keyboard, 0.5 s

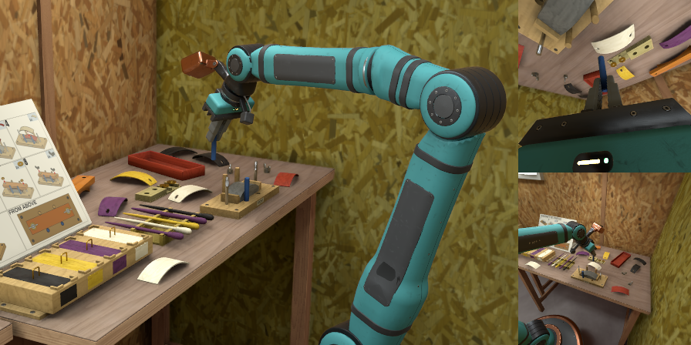R -95 431 1856, -36 84 39, -75 -1 -66, 11. Camera 590, 1 27 96, 100 -3 0

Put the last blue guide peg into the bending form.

> d90 f25 s7 e7 x11
